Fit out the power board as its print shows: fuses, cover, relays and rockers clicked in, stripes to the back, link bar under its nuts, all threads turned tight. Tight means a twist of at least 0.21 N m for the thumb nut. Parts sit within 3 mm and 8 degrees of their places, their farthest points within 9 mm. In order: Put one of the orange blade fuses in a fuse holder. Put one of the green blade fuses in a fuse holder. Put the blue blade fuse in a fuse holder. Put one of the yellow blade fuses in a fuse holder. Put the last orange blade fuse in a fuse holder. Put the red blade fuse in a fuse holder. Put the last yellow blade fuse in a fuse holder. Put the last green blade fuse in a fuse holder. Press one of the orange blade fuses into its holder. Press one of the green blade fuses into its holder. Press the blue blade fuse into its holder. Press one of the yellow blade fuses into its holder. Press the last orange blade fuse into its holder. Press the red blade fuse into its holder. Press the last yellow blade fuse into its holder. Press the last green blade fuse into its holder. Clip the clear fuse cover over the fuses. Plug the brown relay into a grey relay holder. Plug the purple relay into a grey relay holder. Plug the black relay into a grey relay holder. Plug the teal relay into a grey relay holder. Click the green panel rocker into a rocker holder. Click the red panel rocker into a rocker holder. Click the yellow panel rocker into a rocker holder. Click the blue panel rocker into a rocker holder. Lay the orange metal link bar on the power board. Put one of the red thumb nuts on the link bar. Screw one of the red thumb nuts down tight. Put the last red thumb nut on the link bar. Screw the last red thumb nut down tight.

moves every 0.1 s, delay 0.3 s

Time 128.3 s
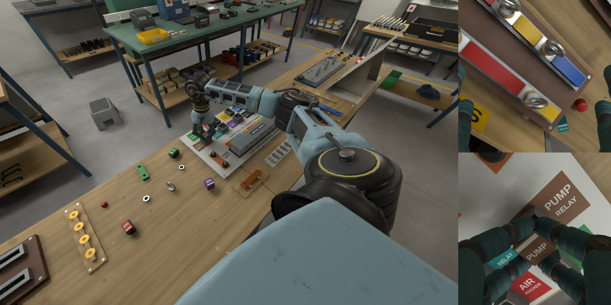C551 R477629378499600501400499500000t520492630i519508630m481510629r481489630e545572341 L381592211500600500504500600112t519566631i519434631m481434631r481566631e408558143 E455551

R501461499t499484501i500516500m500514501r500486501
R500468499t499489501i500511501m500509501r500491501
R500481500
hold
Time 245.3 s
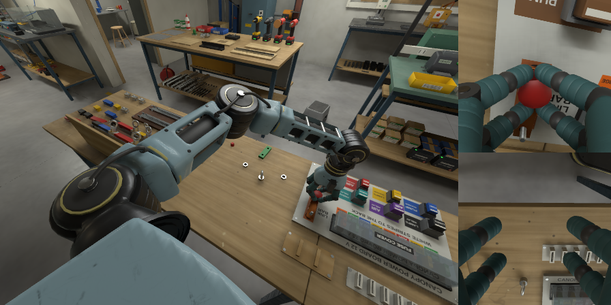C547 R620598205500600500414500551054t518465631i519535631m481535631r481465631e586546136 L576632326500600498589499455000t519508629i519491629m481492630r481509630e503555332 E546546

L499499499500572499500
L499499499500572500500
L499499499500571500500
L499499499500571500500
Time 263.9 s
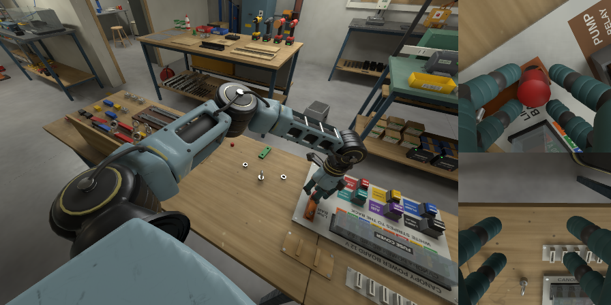C547 R620598205500600500414500551054t518465631i519535631m481535631r481465631e586547136 L576633326502600499578499563022t518519631i519481631m481481631r481519631e502554332 E546546

L499499500500429500500
L499499500499429500500e503495497
L499499500499431500500
L499499500500438500500
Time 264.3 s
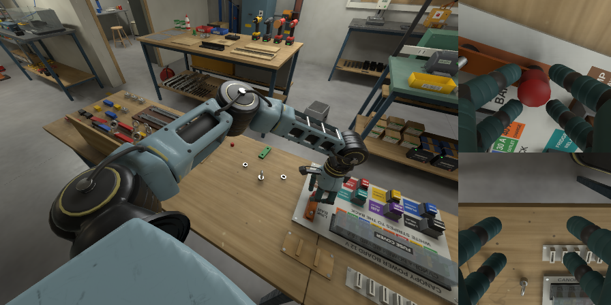C547 R620598205500600500414500551054t518465631i519535631m481535631r481465631e586547136 L576633327501600501511499599022t518519631i519481631m481481631r481519631e503553332 E546546

L498499500500449500500
L498499500500468500500
hold
hold
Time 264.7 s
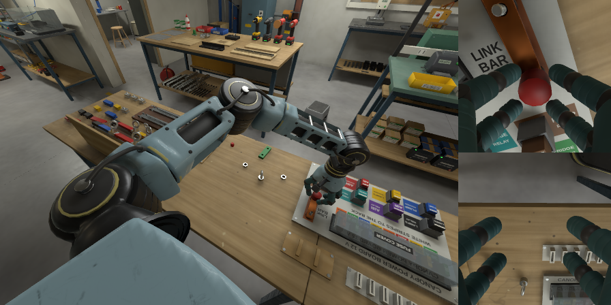C547 R620598205500600500414500551054t518465631i519535631m481535631r481465631e586547136 L576633326500600501430499571022t518519631i519481631m481481631r481519631e504551331 E546546

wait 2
L498501500t500495500i500505500m500505500r500494500
hold
L498501500t500495500i500505500m500505500r500494500
Lt500495500i500505500m500505500r500495500
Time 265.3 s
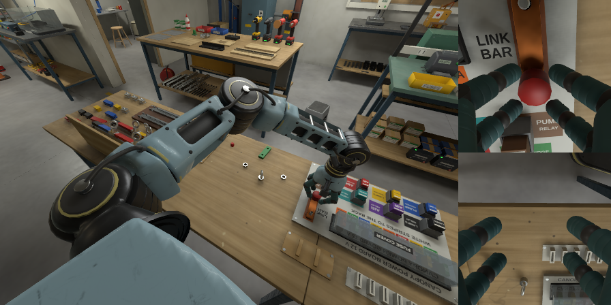C547 R620598205500600500414500551054t518465631i519535631m481535631r481465631e586547136 L576632326500600501421499561022t518519631i519481631m481481631r481519631e504551331 E546546

L499500500500501500500t500497499i500505498m500505498r500495498
L499499500500505500500t500489495i500516493m500516493r500484492
L499499500500520500500t500487493i500521490m500520490r500479489
L499499500500538500500t500487494
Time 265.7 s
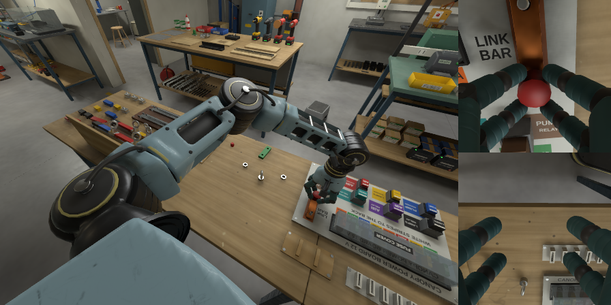C547 R620598205500600500414500551054t518465631i519535631m481535631r481465631e586547136 L576633326500600501421499561011t518513631i519486631m481487631r481512631e504551331 E546546

L498498500500555499500i500519490m500518491r500481490
L498498500500565499500t500488495i500521489m500519490r500480489
L498498500500569499500t499486494i500523487m500521488r500477487
L498498500500571500500t499486492i500525485m500523486r500476485
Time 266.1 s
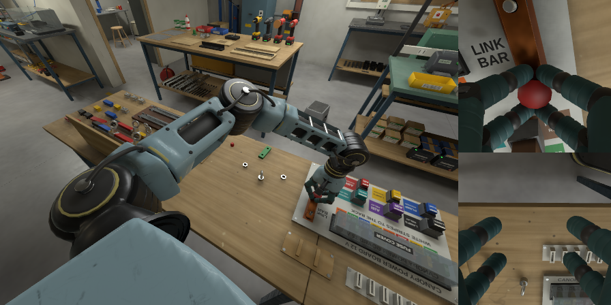C547 R620598205500600500414500551054t518465631i519535631m481535631r481465631e586547136 L576633326500600501436499577001t519509629i519491630m481493629r481507629e504552331 E546546

L498498500500571500500t499486493i500524486m500522487r500477486
L498498500500571500500t499488494i500522488m500520489r500479488
L498498500500571499500t499489495i500521489m500518490r500481489e500502501
L498498500500572499500t499490495i500519490m500517491r500482490
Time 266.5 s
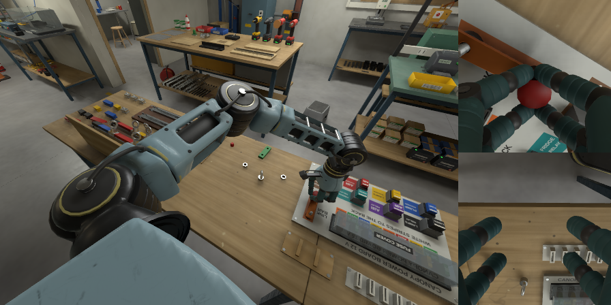C547 R620598205500600500414500551054t518465631i519535631m481535631r481465631e586547136 L576633326501600500514500599000t519507629i519491630m481494629r481506629e502553332 E546546

L498497500500572499500t499491496i500518491m500516492r500483491
L498498501500571499500i500517491m500515492r500484492
L499498501500571499500t499492496i500516492m500514493
L499498501501571499500t499492497r500485493
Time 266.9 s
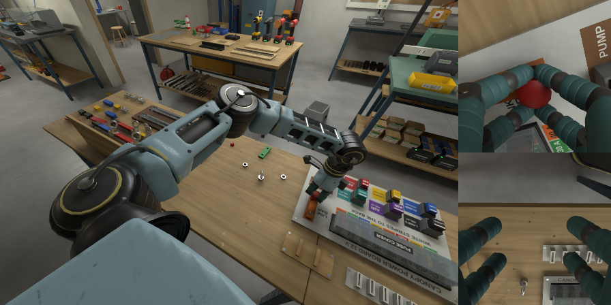C547 R620598205500600500414500551054t518465631i519535631m481535631r481465631e586547136 L576633326501600499585500552000t519507629i519491630m481493629r481506629e502554332 E546546

L499498501501572499500t499493497i500514493m500512494r500486493
L499498501500572499500i500514494r500487494
L499498501500572500500t499495498i500512495m500509496r500488495
L499498500500571500500t499496499i500511496m500507497r500489496e502500498
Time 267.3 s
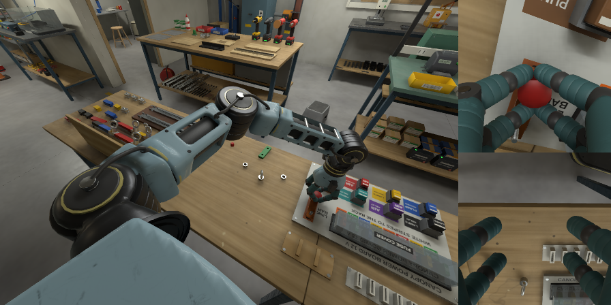C547 R620598205500600500414500551054t518465631i519535631m481535631r481465631e586547136 L576633326500600498590499457000t519507629i519491630m481494629r481507630e502556332 E546546

Re501499501 L499498500500572499500t499498500i500508497m500504499r500492497
L499498500500571499500t499500500i500506498m500502499r500494498
L499498500500570499500t498501500i500505498m500499500r500495498
L499498499500564500500t498503501i500505498r500497498
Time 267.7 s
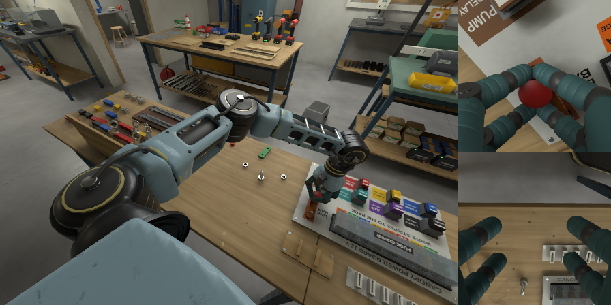C547 R620598205500600500414500551054t518465631i519535631m481535631r481465631e587547136 L576633326499600499534499406000t520506629i519491630m481495629r481508630e503557332 E546546

L499498499500547500500t498503502i500504499m500497502r500495499
L499498498500529500500m500494503r500495498
Li500504499m500493503
L499500499500505500500t498504502i500504499r500495498
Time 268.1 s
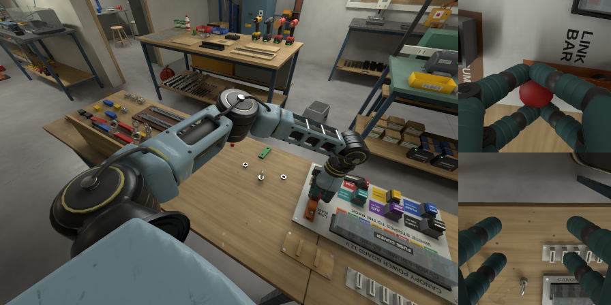C547 R620598205500600500414500551054t518465631i519535631m481535631r481465631e586546136 L576633327498600500445499416000t521503628i519489631m481500626r481511632e503557331 E546546

Lt498505502m500493503
hold
hold
L499500499500513500500r500495499
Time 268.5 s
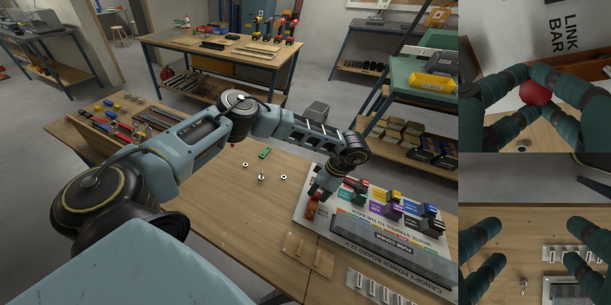C547 R620598205500600500414500551054t518465631i519535631m481535631r481465631e586546136 L576633326498600500432499427000t521503629i519488632m481499627r481511632e503557331 E546546

L499500499500527500500i500503499
L498500498500544500500
L498499499500553500500i500504499m500492504r500496499
L498500499500544500500t498505502r500495498
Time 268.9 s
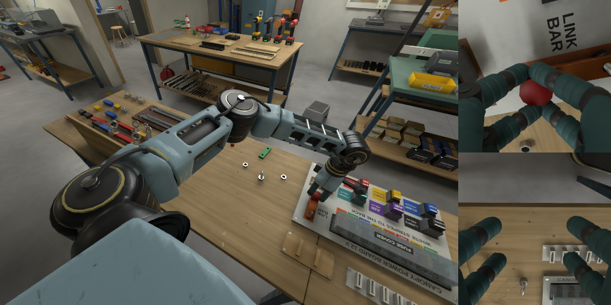C547 R620598205500600500414500551054t518465631i519535631m481535631r481465631e586546136 L576633327498600500423499437000t521502629i519488632m481501627r481510632e503557331 E546546

L499500499500529500500
hold
Lr500494497
hold
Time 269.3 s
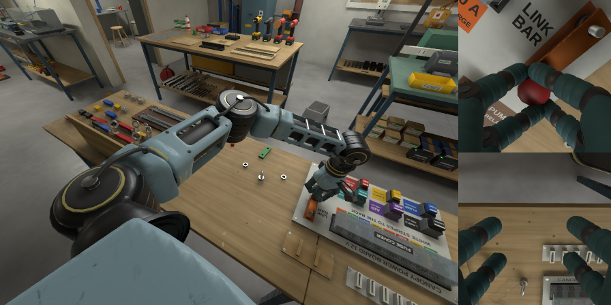C547 R620598205500600500414500551054t518465631i519535631m481535631r481465631e587546136 L576633327499600501402499481000t521502628i519487632m481503626r481512633e503558332 E546546

L499500499499501500500
hold
hold
E499500
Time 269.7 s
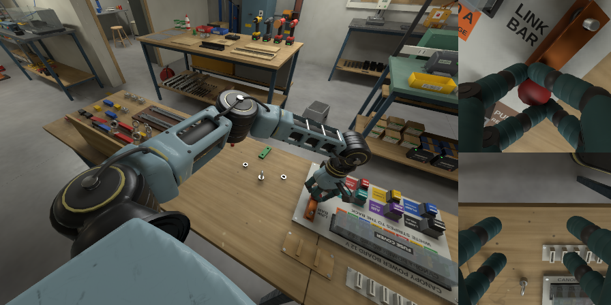C547 R620598205500600500414500551054t518465631i519535631m481535631r481465631e587546136 L576633326499600501401499488000t521502628i519488632m481504625r481513633e503558332 E546546

E486501
E460503
E428505
E396507
E370509
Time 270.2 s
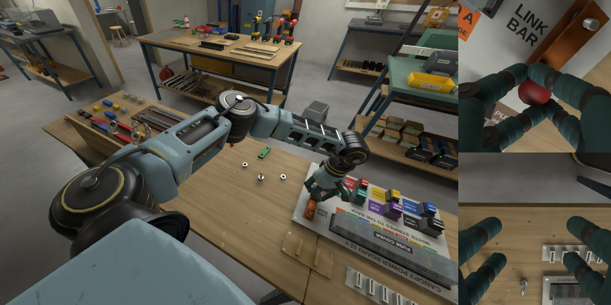C547 R620598207500600500413500550054t518465631i519535631m481535631r481465631e588546137 L575633327499600501401499487000t521502628i519488632m481504625r481514633e501558332 E546546

E354510
E347510
Lm500488505r500493497 E352510
Lr500493498 E367509
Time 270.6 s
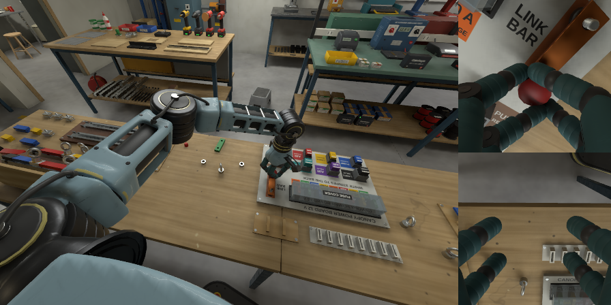C548 R618597263500600500400500505054t518465631i519535631m481535631r481465631e620546186 L524632351499600500417499444000t521502628i519488632m481504625r481514633e456557322 E519548

Lm500487504r500494498 E392507
Lm500488505r500493498 E424505
Lm500487505r500494498
L500501498m500488506r500494498
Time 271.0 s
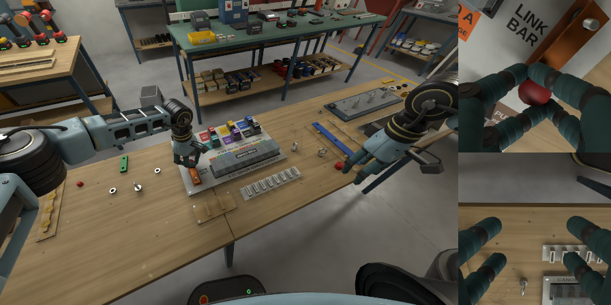C551 R583597321500600500412500452054t518465631i519535631m481535631r481465631e625545256 L456631345499600499459499409000t521502628i519488632m481504625r481514633e414556284 E487550

hold
hold
L500501498500500500500
hold
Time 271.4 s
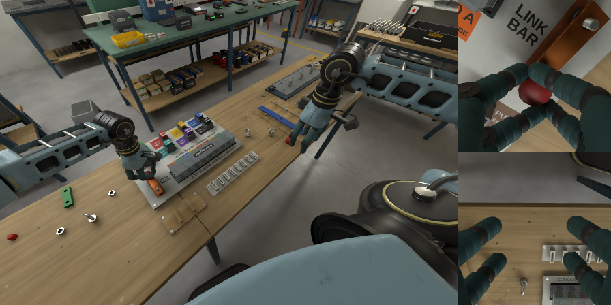C552 R557596339500600500428500431054t518465631i519535631m481535631r481465631e614545287 L429631330499600499484499401000t521502628i519488632m481503624r481513633e403556260 E472551

hold
R501503505500501500500 L500499498500497500500t499507503i500503499m500486506r500496499
R503508514500502500500 L500498498500495500500t499515504i500495500m500477507r500506500
R507518531500504500500 Lt499527504i500483500m500466507r500518500
R510526546500506500500 L500499499500498499500t499530502i500478499m500462506r500523499
R512534559501508500500 Lt498520499i500481498m500468502
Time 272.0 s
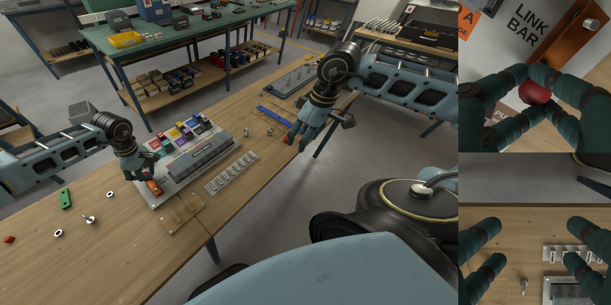C552 R557597340500600500428500431054t518465631i519535631m481535631r481465631e614545289 L428631329499600499486499401000t521502628i519488632m481503624r481513633e403556260 E472551

R514538565501509499500 L499497500i500489499m500486500
R514538563501509499500 L499484498i500496499m500496500
R513537557502508499500 L498470496500499500500
R509540542502506499500 L494466488500495500500
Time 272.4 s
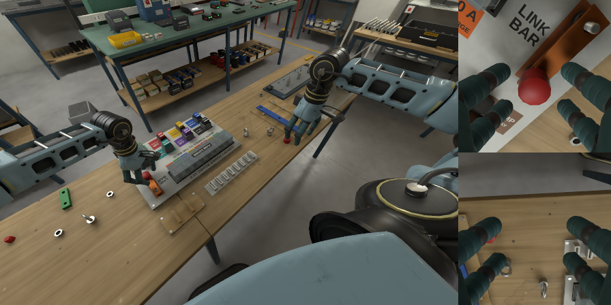C552 R560607357499600499423499437054t518465631i519535631m481535631r481465631e608552300 L428630329499600499489499401050t519534631i519467631m481465631r481534632e403556259 E472551

R506542528502504499500 L489470478500490500500m500501500r500499499
R503540513 L479476462500481500500m500501500
R501533505 L470479448500473500500e464483455
R500520500 L463481436499467500500e461483441
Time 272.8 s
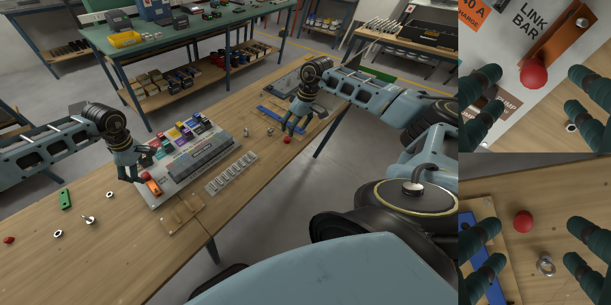C552 R565621376500600498417499444054t518465631i519535631m481535631r481465631e599561309 L427621327499600499493499400054t518536631i519465631m481464631r481536632e399550255 E472551

L460481430499464499500
L459481427499463499500
L459481427499463499500
L459481427499463500500
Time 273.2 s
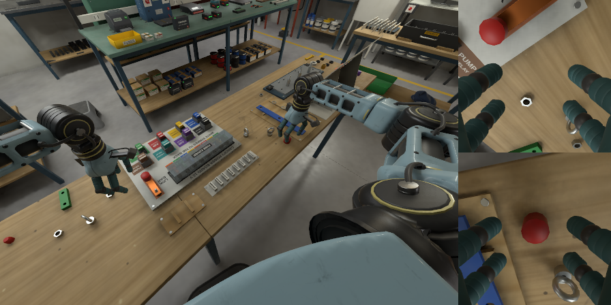C552 R565632379500600499417500445054t518465631i519535631m481535631r481465631e598564311 L416613309499600500525500403054t518536631i519465631m481464631r481535631e385545236 E472551

L459482428499462500500
L459482428499462500500
L460482428499462499500
L461482430498464499500
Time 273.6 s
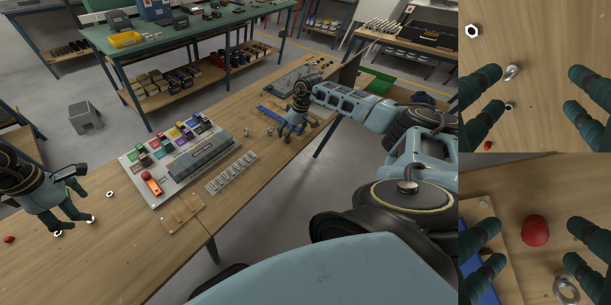C552 R565632379500600499417500445054t518465631i519535631m481535631r481465631e598564311 L402606284500600501565501424054t518536631i519465631m481464631r481535631e378545207 E472551

R500500499 L463483433498466500500
L469486445498472500500
L477489459499478500500
L487494476499487500500
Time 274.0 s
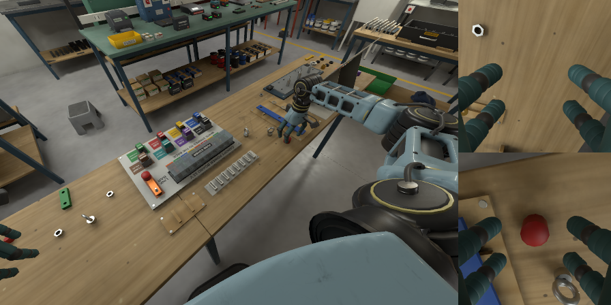C552 R565632379500600499417500445054t518465631i519535631m481535631r481465631e598564311 L389601262501600501590500456054t518536631i519465631m481464631r481535631e382550185 E472551

L494497488
hold
hold
hold
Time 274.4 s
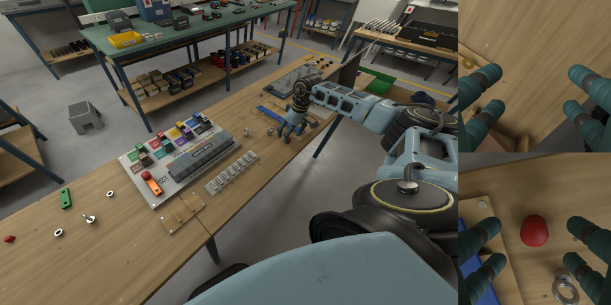C552 R565632380500600500417500445054t518465631i519535631m481535631r481465631e598564312 L380596247501600501599499484054t518536631i519465631m481464631r481535631e388555171 E472551

hold
hold
hold
R500498498 L501500499
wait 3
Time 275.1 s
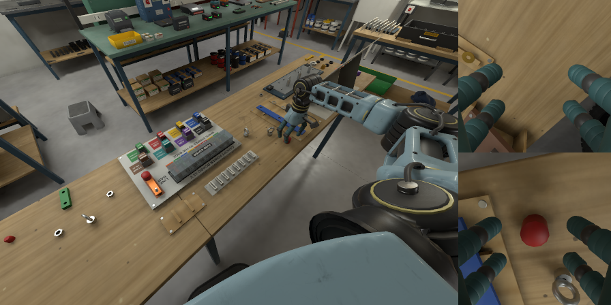C552 R565632380500600500417500445054t518465631i519535631m481535631r481465631e598564312 L380596246500600500599500485054t518536631i519465631m481464631r481535631e388555171 E472551

hold
R501506500500502500500t500512500i500488500m500488500r500512500
R501511500500504500500
R501515500500505500500t500512500i500488500m500488500r500512500
R501515500501505500500t500512500i500488500m500488500r500512500
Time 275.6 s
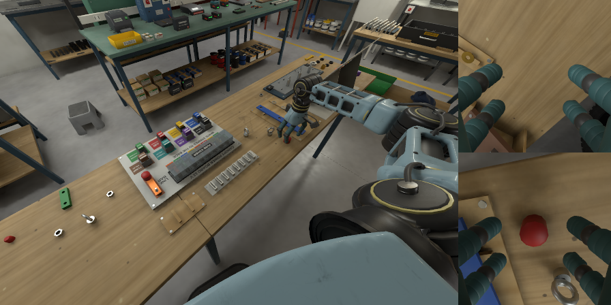C552 R565632379500600500417500445054t518465631i519535631m481535631r481465631e598564311 L380596246500600500599500485054t518536631i519465631m481464631r481535631e388555171 E472551

R500510499t500512500i500488500m500488500r500511500
R500504499t500508500i500489500m500489500r500511500
Rt500503499i500495499m500494499r500505499
Rt500503500i500496500m500496500r500503500
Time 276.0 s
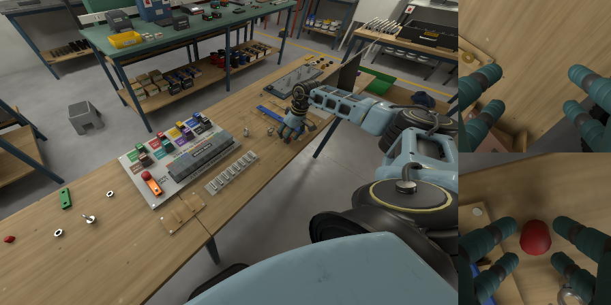C552 R566637380500600500413500450021t518482631i519519631m481519631r481480631e597566312 L380596246501600500599500485054t518536631i519465631m481464631r481535631e388555171 E472551

Rt500503499i500497499m500497499r500503499
Rt500506498i500492497m500492497r500508497
R500497499t500508497i500488495m500488495r500512495
R500492499t500507497m500488495
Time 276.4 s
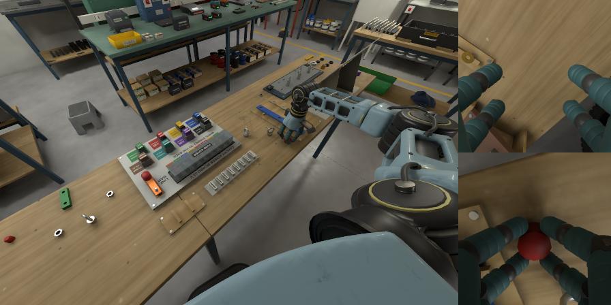C552 R565638380500600500413500450009t518487631i519512631m481512631r481487631e597566312 L380596246501600500599500485054t518536631i519465631m481464631r481535631e388555171 E472551

R500476499t500507498i500490496r500510496
R499460499500499500500i500490496r500510496
R495451496500493500500
R488452492499484500500m500490496r500510496
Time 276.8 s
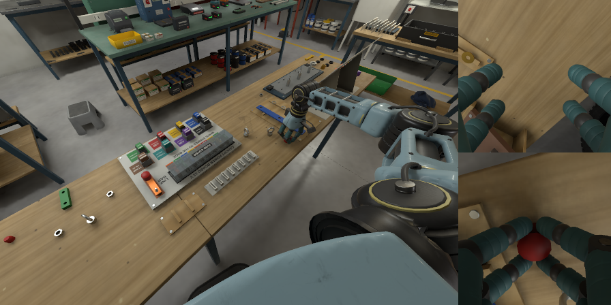C552 R565636380500600500413500450002t519491630i519509630m481508630r481490630e597565311 L380596246500600500599500485054t518536631i519465631m481464631r481535631e388555171 E472551

R476466486499469500500
R465481482499455500500 L500500499
R457493478500445500500i500491496m500492497r500508497
R453498475500439500500t499505498i500492497m500493497r500507497
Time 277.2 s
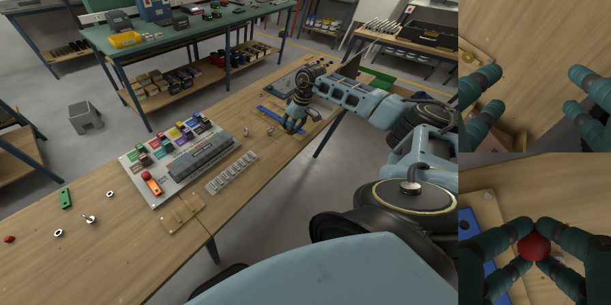C552 R563622379500600500418501443001t519492630i519509630m481508630r481491630e599562311 L380596246500600500599500485054t518536631i519465631m481464631r481535631e388555171 E472551

R452499474500437500500t499504498i500493497m500494497
R451500474499436500500r500506497
R451500474499436500500m500494498r500506498e484506512
R451500474499436501500i500492497m500493497r500507497e482505513 Le499503502
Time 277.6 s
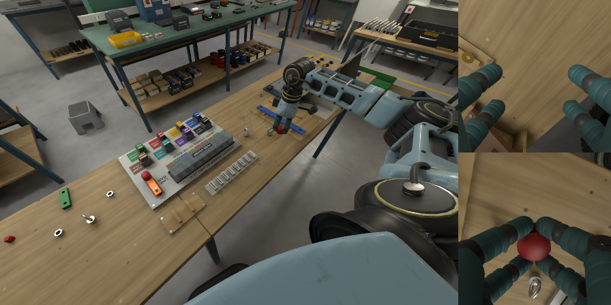C552 R550617372501600500466501406001t519492630i519509630m481508630r481491630e598562312 L380596246500600500599500485054t518536631i519465631m481464631r481535631e388555171 E472551

R451499474500436501500t499506498i500490496m500491496r500510496
R452499474500436501500m500490496
R452499474500436500500
R452499474499436500500i500491496m500491496r500508496
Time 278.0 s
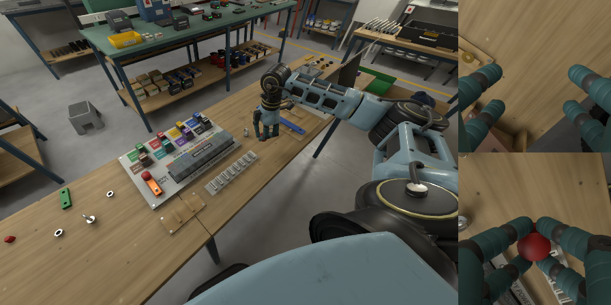C552 R529618362501600500553500415001t519491630i519509630m481508630r481490630e590565317 L380596246501600500599499485054t518536631i519465631m481464631r481535631e388556171 E472551

R451500475500436500500t499505498i500493497m500493497r500507497
R452500474500436501500t499504499i500494498m500495498r500505498
R451500474500436501500t499503498i501495498m501496498
R452499474499436500500t499503499i501496498r501504499
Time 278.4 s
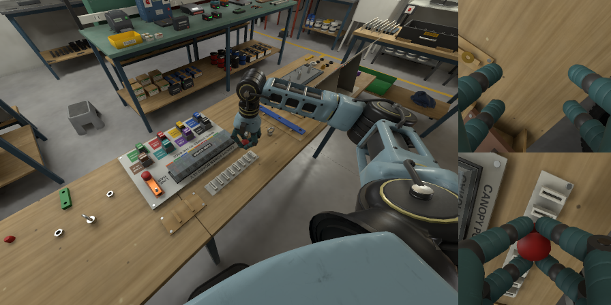C552 R514617354501600500595499470001t519492630i519509630m481508630r481491630e583567322 L380596246501600500599500485054t518536631i519465631m481464631r481535631e389556171 E472551

R452499474500435500500t500502499m501497499r501503499
R452500474500435501500t500503498i501494497m501495498r501505498
R452499474500436501500t499504498r501506497
R452499475499436501500i501493497m501493497r501507497
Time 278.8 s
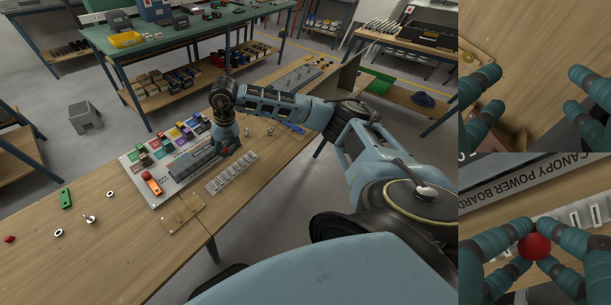C552 R496617345501600500588499547002t519491630i519509630m481509630r481490630e570570326 L380596246500600500599500485054t518536631i519465631m481464631r481535631e389556171 E472551

R452499475499436501500t499506498i501490496m501490496r501510496
R452500475500436501500r501510496
R452499474500436501500m501490496r501510496
R453499474500436501500t500506498i500490496
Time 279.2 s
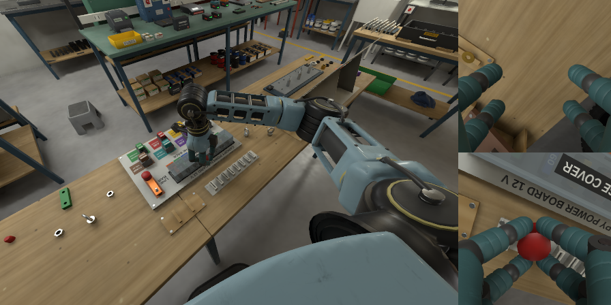C552 R476617335501600500517500599001t519491630i519509630m481509630r481491630e550570329 L380596246500600500599500485054t518536631i519465631m481464631r481535631e389556171 E472551

R453499474500436501500
R453500475500437501500i500492496m500491496r500508496
R458503478500442501500t499504498i500493497m500493497r500507497
R464507481500450501500t499503499i500495498m500495498r500505498
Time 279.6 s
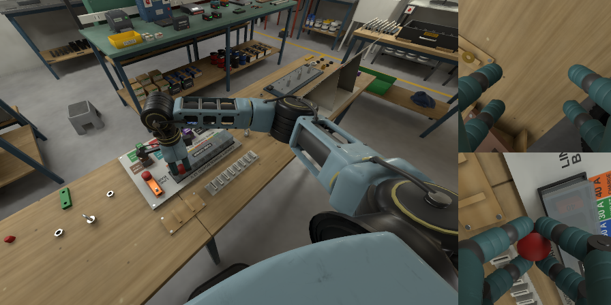C552 R461617327501600500450501586000t519492630i519508630m481508630r481491630e537568328 L380596246501600500599500485054t518536631i519465631m481464631r481535631e389556171 E472551

R476515486500465501500t499502500i500496499m500496499r500504499
R486522492500479501500i500497499m500497499
R495519496500490501500t499502499r500503499
R499512499t499501499i500498499m500498499r500502499
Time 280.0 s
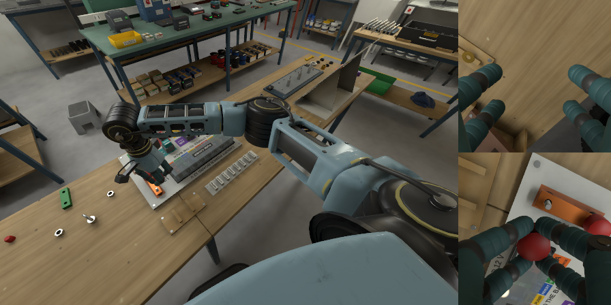C552 R445619319501600500405501531001t519492630i519508630m481508630r481490630e521566323 L380596246501600500599499485054t518536631i519465631m481464631r481535631e389556171 E472551

Rm500499499
Rt500501500i500499500r500501500
Ri500498499
Rt500502499i500496499m500496499r500504499
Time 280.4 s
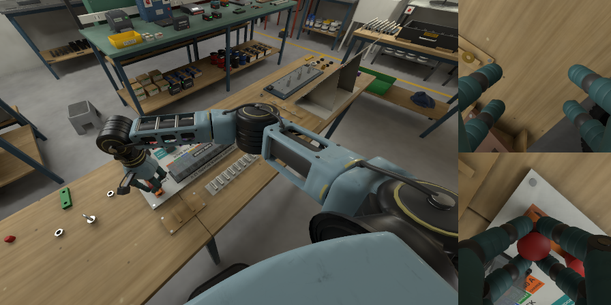C552 R441625317501600500401501512002t519491631i519509631m481509631r481490631e517568320 L380596246501600500599499485054t518536631i519465631m481464631r481535631e389556171 E472551

Rm500497499r500504499
Rt499502499i500497499r500503499
Ri500498499m500498499r500502499
R502499500t499501500m500499500
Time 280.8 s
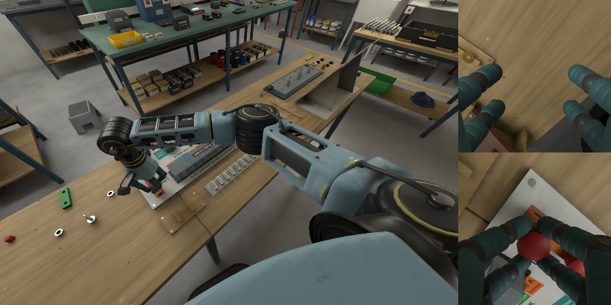C552 R440626317500600500401500512003t519491631i519510631m481509630r481490631e517568320 L380596246501600500599499485054t518536631i519465631m481464631r481535631e389556171 E472551

R503499500i500499500r500501500
hold
hold
hold
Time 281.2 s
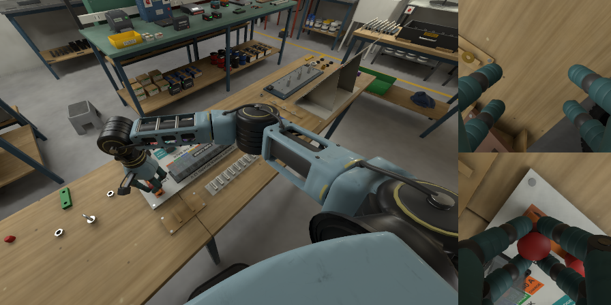C552 R441625317500600500401500512003t519490631i519510631m481509631r481490631e517568320 L380596246501600500599499485054t518536631i519465631m481464631r481535631e389556171 E472551

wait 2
R502501499
R502504499
R502508499
R501510500
R501509500
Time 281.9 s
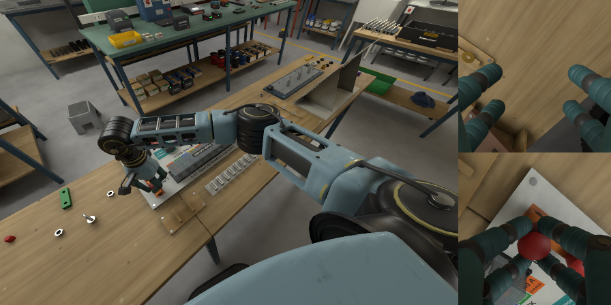C552 R441626317500600500401500512003t519491631i519510631m481510631r481490631e518568320 L380596246501600500599499485054t518536631i519465631m481464631r481535631e389556171 E472551

R501507499500504501500
R502504499500518501500m500499500
R502502499500535500500
R502501499500552500500
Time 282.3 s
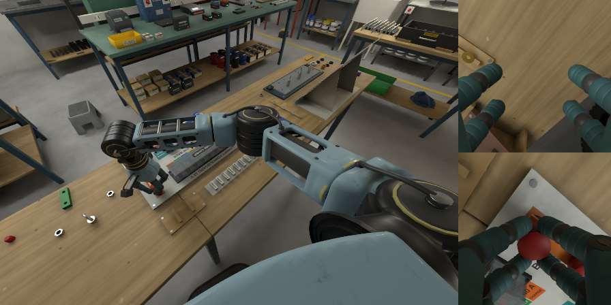C552 R441629317500600500401500512003t519491631i519510631m481510631r481490631e517569320 L380596246501600500599499485054t518536631i519465631m481464631r481535631e389556171 E472551

R501501499500563500500e498510496
R501501499500569500500
R501501499500571500500
R501501500500572500500
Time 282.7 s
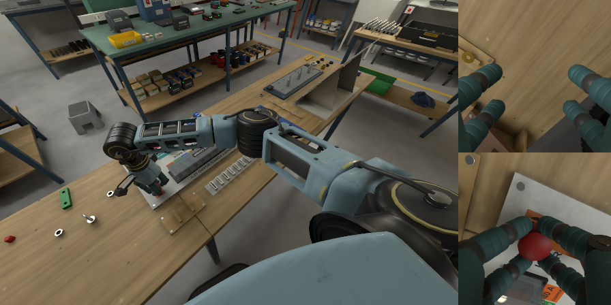C552 R441630317500600500411500546003t519491631i519510631m481510631r481490631e518570320 L380596246501600500599499485054t518536631i519465631m481464631r481535631e389556171 E472551

R501501500500572500500
R501500499500572500500
R501501499500572500500
R501501499500572500500e499512494
